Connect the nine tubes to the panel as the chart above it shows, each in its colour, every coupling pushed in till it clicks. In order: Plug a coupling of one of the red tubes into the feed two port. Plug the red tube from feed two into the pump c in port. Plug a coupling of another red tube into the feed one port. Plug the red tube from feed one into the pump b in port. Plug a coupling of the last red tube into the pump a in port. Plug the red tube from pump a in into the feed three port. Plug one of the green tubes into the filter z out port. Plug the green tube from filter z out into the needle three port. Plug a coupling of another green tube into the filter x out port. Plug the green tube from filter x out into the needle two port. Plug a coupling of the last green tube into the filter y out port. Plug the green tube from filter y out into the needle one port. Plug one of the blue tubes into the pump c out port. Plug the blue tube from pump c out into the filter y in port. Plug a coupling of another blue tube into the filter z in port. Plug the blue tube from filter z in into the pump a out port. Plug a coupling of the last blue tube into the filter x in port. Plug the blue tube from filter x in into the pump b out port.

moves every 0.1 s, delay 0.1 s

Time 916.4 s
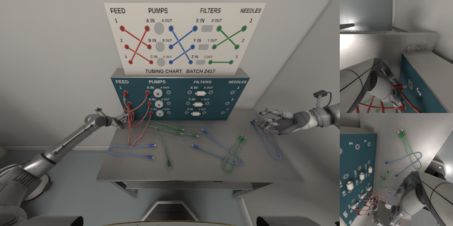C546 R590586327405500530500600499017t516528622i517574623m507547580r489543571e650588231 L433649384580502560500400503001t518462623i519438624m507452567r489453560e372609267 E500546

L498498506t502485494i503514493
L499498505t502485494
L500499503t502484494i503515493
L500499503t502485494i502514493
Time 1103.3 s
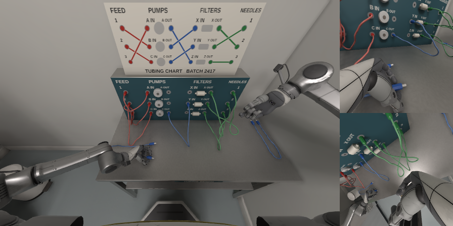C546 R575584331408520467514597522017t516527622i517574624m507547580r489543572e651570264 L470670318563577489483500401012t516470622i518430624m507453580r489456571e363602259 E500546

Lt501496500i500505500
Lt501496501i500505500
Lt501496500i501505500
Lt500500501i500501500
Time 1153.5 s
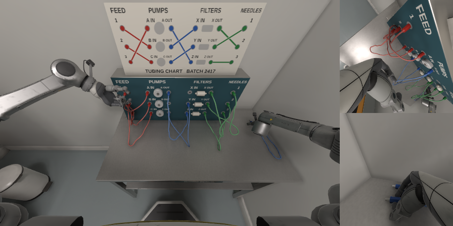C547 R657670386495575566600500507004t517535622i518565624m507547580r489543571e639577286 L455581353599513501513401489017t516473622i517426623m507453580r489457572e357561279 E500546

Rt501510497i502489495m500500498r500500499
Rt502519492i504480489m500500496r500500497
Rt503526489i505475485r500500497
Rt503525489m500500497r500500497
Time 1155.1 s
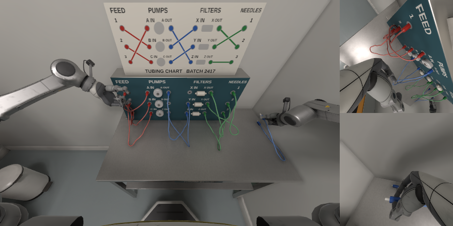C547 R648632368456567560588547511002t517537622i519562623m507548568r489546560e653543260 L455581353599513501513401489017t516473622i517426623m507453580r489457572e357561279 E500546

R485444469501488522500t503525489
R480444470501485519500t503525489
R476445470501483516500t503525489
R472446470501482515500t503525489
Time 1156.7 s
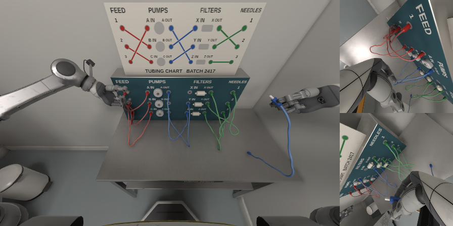C546 R588563322402517493512590542002t518537622i520562623m507548568r489546560e646508229 L455581353599513501513401489017t516473622i517426623m507453580r489457572e357561280 E500546

R444490495497498503500t503525489
R444493497498499502500t503525489
R445495498498500502500t503525489
R445495498498501502500t503525489
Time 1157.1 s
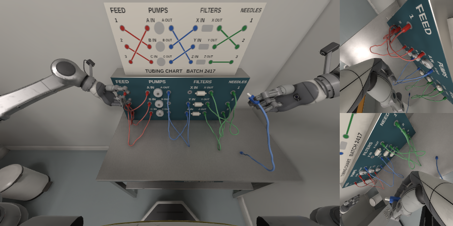C547 R565559320401512489507592539002t518537622i520562623m507548568r489546560e648512234 L455581353599513501513401489017t516473622i517426623m507453580r489457572e357561280 E500546

R446496500497503502500t503525489
R450501505496506503500t503525489
R454508511495510504500t503525489
R459515518494514504500t504525489e496532553
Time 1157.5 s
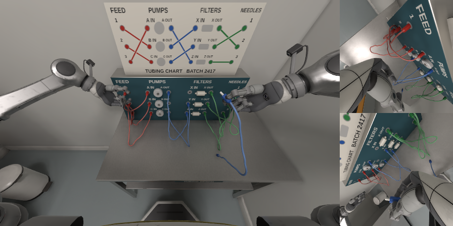C547 R543559321400508495506594533002t518537622i520562623m507548568r489546560e653528250 L455581353599513501513401489017t516473622i517426623m507453580r489457572e357561280 E500546

R463520522493517505500t504525489e491521550
R467523525493519505500t504525489e488516548
R473525527493519505500t504525489e485512545
R484528531493519505500t504525489e485511538
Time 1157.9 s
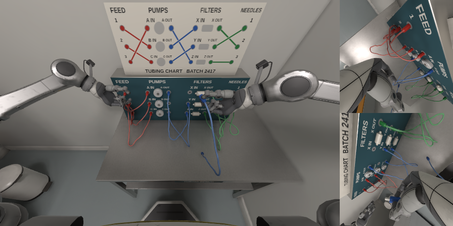C547 R528568332402501518506597523002t518537622i520562623m507548568r489546560e650539270 L455581353599513501513401489017t516473622i517426623m507453580r489457572e357561279 E500546

R494532534493519504500t504525489
R502535536493519504500t504525489
R504535537493518504500t504525489
R505534538493517503500t504525489
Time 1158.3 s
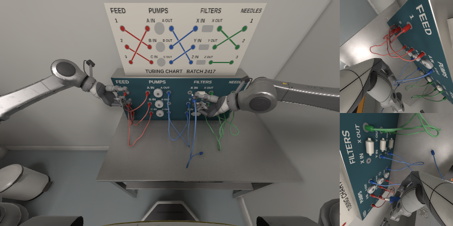C547 R526582348410497543503599512002t518537622i520562623m507548568r489546560e645545283 L455582353599513501513401489017t516473622i517426623m507453580r489457572e357561279 E500546

R505533538493516503500t504525489
R505529536495512502500t504525489
R505524533496508501500t504525489
R506519531497504500500t504525489e489510515
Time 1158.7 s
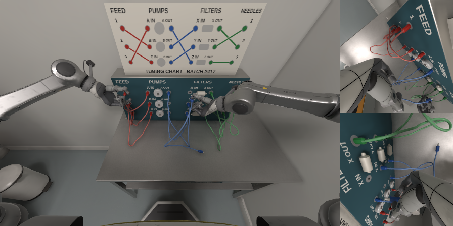C547 R527594364419497559499600504002t518537622i520562623m507548568r489546560e640554291 L455582353599513501513401489017t516473622i517426623m507453580r489457572e357561279 E500546

R506516530498502499500
R505514529499501499500
R504513526499501500500
R504510520499501500500
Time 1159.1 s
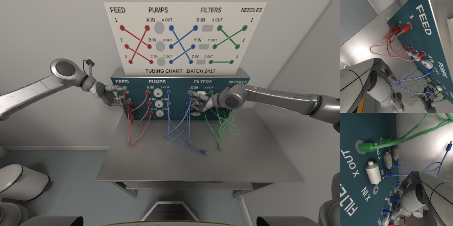C547 R529601377420500560500600500002t518537622i520562623m507548568r489546560e636558296 L455581353599513501513401489017t516473622i517426623m507453580r489457572e357561279 E500546

R503506512
R502502505t504523491i504478487
Rt503517494i503483491m500501499r500501500
R500499499t503512496i502488494r500501499
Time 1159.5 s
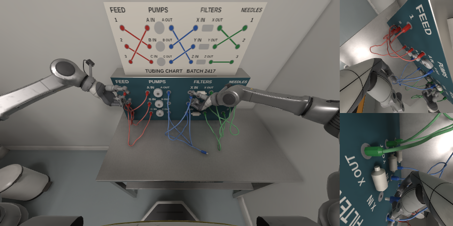C547 R530604382421500561500600500002t517537622i519562623m507548568r489546560e634561298 L455581353599513501513401489017t516473622i517426623m507453580r489457572e357561279 E500546

Rt502511496
Ri502488494r499500500
Rr500500501
R501499498
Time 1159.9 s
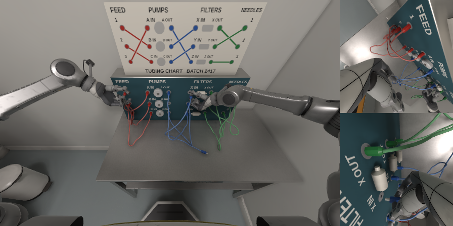C547 R530604382421500561500600500003t517536622i519562624m507549567r489547559e634561298 L455581353599513501513401489017t516473622i517426623m507453580r489457572e357561279 E500546

hold
hold
hold
hold
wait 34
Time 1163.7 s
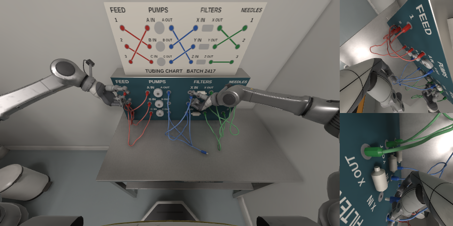C547 R530604382421500561500600500003t517536622i519562624m507549567r489547560e634561298 L455581353599513501513401489017t516473622i517426623m507453580r489457572e357561279 E500546

hold
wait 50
R500499501496499500500
R499499504493498500500
R498499506491498500500
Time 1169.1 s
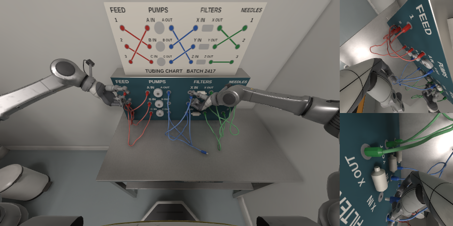C547 R530604382421501561500600498003t517536622i519562624m507549567r489547560e634561299 L455581353599513501513401489017t516473622i517426623m507453580r489457572e357561279 E500546

R499499507491498500500
R499499507494499500500
R500499506t503512497m500500501
R500499505
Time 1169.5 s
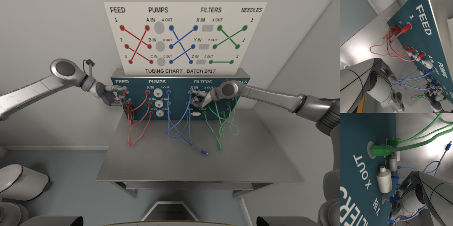C547 R529604385419508558500599486003t517536622i519562624m507549567r489547560e631563301 L455581353599513501513401489017t516473622i517426623m507453580r489457572e357561279 E500546

R501499505
R501499507
R501499510t504513496i503486493
R501499511t503516494i503484491r500499500
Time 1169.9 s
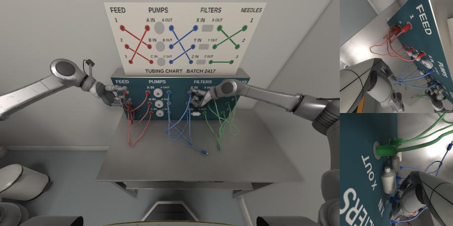C547 R530604388419509558500599486003t517536622i519562624m507549568r489547560e630563303 L455581353599513501513401489017t516473622i517426623m507453580r489457572e357561279 E500546

R501499511t504518494i504482490
Rt504521492i504480488
Rt504523491i505478486
R501499500t503526489i505477486
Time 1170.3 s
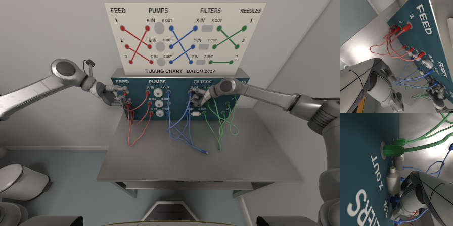C546 R530604391419509558501599486003t517537622i519562623m507549568r489546560e629564305 L455581353599513501513401489017t516473622i517426623m507453580r489457572e357561280 E500546

R501499495t503525489
R500499495t503525489
R500499495t503525489
Rt503525489
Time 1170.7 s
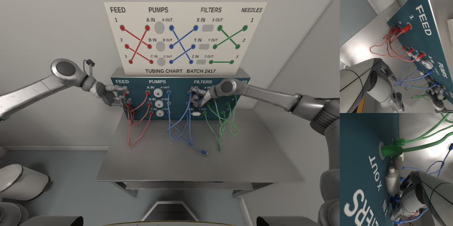C547 R530604389419508558500599486003t517537622i519562623m507549568r489546560e630564303 L455581353599513501513401489017t516473622i517426623m507453580r489457572e357561279 E500546

Rt503525489i505477486
Rt502519493i504482490 L501499497501500501500
Rt500507498i501493497 L506501493504503502500
Rt500499500i501500500 L513504488508506503500
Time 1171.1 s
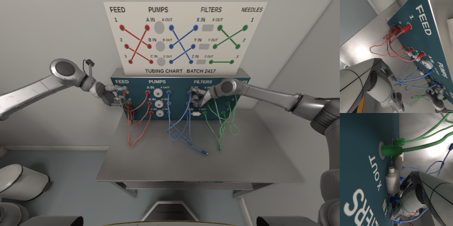C547 R530604389419508558500599486003t517537622i519562623m507549568r489546560e630564302 L455581352599513501513402488017t516473622i517426623m507453580r489457572e357561278 E500546

Ri500501500 L523509480514511506500
Rt500500499 L532513472519516509500
Rt500500499i500500499 L538515468523519510500
Rt500498500i500502499 L541517467524520510500
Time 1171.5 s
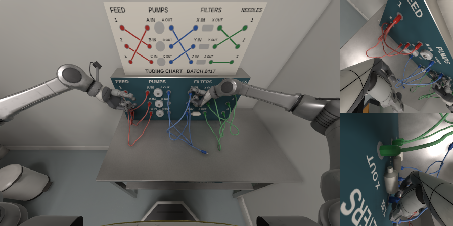C547 R530604388419509558500599486006t517535622i519564624m507549568r489546560e630564303 L466586343596524487518409463017t516473622i517426623m507453580r489457572e359562282 E500546

R503499497t499493500i499508499m500499503r500499503 L543520468525519510500
R506498493t498492500i498511499m500498507r500499506 L545521468525519511500
R512494486t499495500i499507500m500498508r500499507 L546524469524520511500
R518490479500499500500i500502501m499499508r500499506 L547526471525520511500
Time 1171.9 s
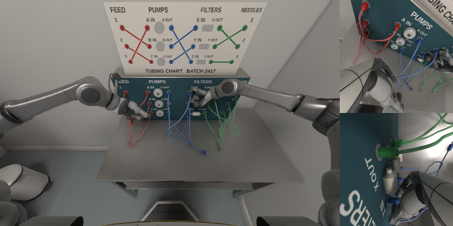C547 R531604387419509558500599486015t516529622i518572623m507548571r489545563e631563302 L481595331587543475516428433017t516473622i517426623m507453580r489457572e364565289 E500546

R524481473500497500500r500499505 L548529475525519511500
R527473470501495501500m500500503r500499504 L549531478525519511500
R530465468502491501500 L549535481523518511500
R531461468504486501500 L549538485522517510500
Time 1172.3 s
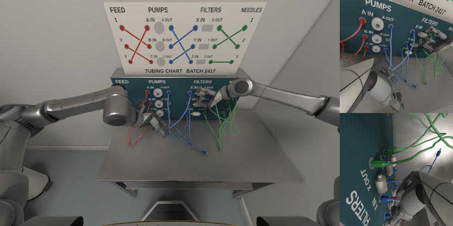C547 R540597377417508556501599486017t516527622i518574624m506547579r489544570e639558291 L500608321570565471502458409017t516473622i517426623m507453580r489457572e379572305 E500546

R532461467505482502500 L549541490520515509500
R534466467505480502500 L548543493518514508500
R535473465506477502500 L547546496516512507500
R534481465506476503500e510494473 L545547499513509505500
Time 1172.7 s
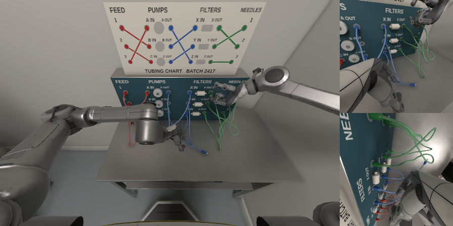C547 R553582363407505536502600492017t516527622i518574624m507547580r489544571e648554275 L521626317554581478483485403017t516473622i517426623m507453580r489457572e402584317 E500546

R527488473505480503500 L541547502509506504500
R517493482504486502500 L536546505507504503500
R507497490 L525544508505503502500
R501498496501497501500 L514540510
